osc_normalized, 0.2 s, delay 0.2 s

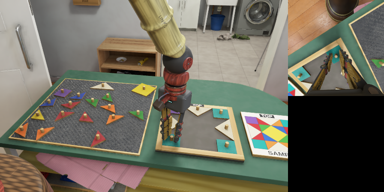R 470 -365 894, 0 0 -100, 43 90 0, 26. Camera -115 -405 1430, 82 19 -55, 22 -98 -1

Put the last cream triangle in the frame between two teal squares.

[0.103, 0.126, 0.082, 0.000, 0.000, 0.000, 0.61]
